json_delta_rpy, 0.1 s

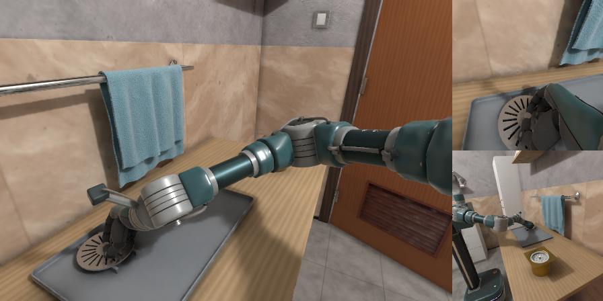R 651 -29 16, 29 43 -85, 84 -54 1, 2, tips 19 34 105, 19 58 107, 6 43 71, -10 40 63, -21 39 57. Base. Camera 245 181 418, 45 -80 -40, -87 -50 2

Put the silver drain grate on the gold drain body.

{"arm": {"position": {"x": -0.4, "y": 0.9, "z": 1.9}, "grip": 0.00, "ring": {"ring_x": 0.1, "ring_y": -0.4, "ring_z": -0.9}, "little": {"little_x": 0.5, "little_y": -0.7, "little_z": -1.2}}}
